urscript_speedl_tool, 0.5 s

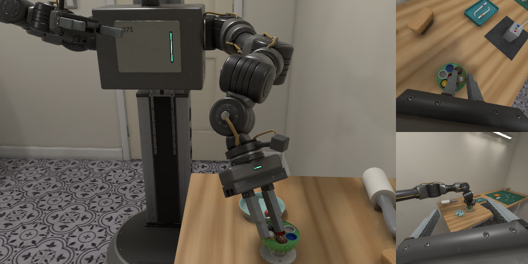R -236 114 901, 82 7 -57, -53 -25 -81, 110. L 122 410 523, 29 80 -53, -88 0 -48, 22. Camera 474, -1 39 92, 100 2 0

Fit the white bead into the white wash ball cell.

speedl(in_tool([0.000, 0.000, 0.000, 0.00, 0.00, 0.00]), a=5) # right
rq_move(0) # right
speedl(in_tool([0.000, 0.000, 0.000, 0.00, 0.00, 0.00]), a=5) # left
rq_move(252) # left
